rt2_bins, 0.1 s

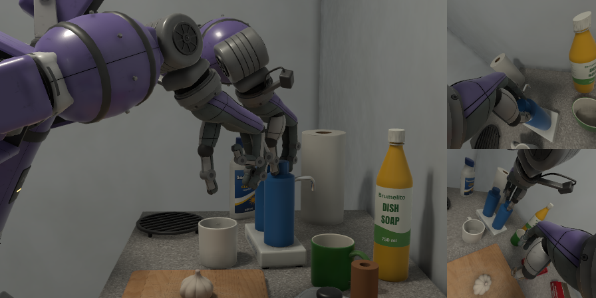R 424 -263 193, 0 0 -100, 88 47 0, 50, tips 15 14 124, 24 79 125, 6 79 125, -10 40 66. L 524 -88 179, 0 0 -100, -61 -79 0, 24, tips 16 -27 124, 24 -65 125, 6 -66 125, -10 -40 61. Base. Camera 365 -1027 371, 6 98 -17, 100 -6 -1

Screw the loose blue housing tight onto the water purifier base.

0 128 128 128 128 128 128 122 128 128 128 128 128 128 128 128 128 128 128 128 128 128 128 128 128 89 232 127 131 129 128 127 128 128 127 128 128 128 127 128 128 128
